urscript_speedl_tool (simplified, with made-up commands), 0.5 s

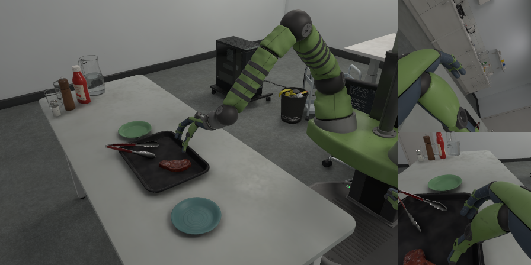R -94 684 1067, -57 82 -8, -30 -12 95, 74, tips 15 -3 144, 23 86 144, 7 86 143. L 435 464 560, -77 -10 63, 64 -13 76, 118, tips 15 27 141, 23 -110 144, 6 -110 144. Camera 742, -2 51 86, 100 4 0

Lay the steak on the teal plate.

right: speedl(in_tool([0.054, -0.150, 0.030, 0.03, 0.02, 0.10]), a=5)
right: rq_move(95)
right: set_thumb([0.000, 0.000, 0.000])
right: set_index([0.000, 0.000, 0.000])
right: set_middle([0.000, 0.000, 0.000])
left: speedl(in_tool([0.000, 0.000, 0.000, 0.00, 0.00, 0.00]), a=5)
left: rq_move(0)
left: set_thumb([0.000, 0.000, 0.000])
left: set_index([0.000, 0.000, 0.000])
left: set_middle([0.000, 0.000, 0.000])
